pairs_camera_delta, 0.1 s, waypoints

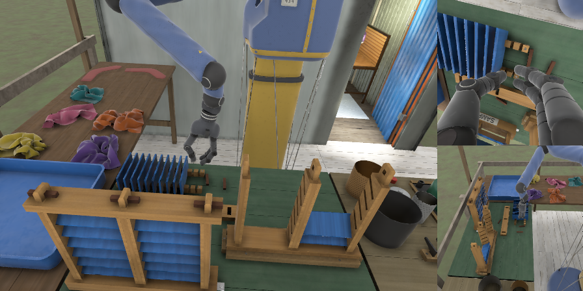R -81 49 1065, -24 83 50, 96 14 24, 14, tips 0 -19 177, 15 17 178, -15 18 179. Base. Camera 1613, 4 -80 -59

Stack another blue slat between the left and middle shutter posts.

position x=-45 y=-3 z=+28 rotation rx=+2.8 ry=+7.2 rz=+1.8 grip=+1 thumb thumb_x=+0 thumb_y=+1 thumb_z=-1 index index_x=+0 index_y=+0 index_z=+0 middle middle_x=+0 middle_y=+0 middle_z=+0 | base forward=+0 left=+0 turn_left=+0.0
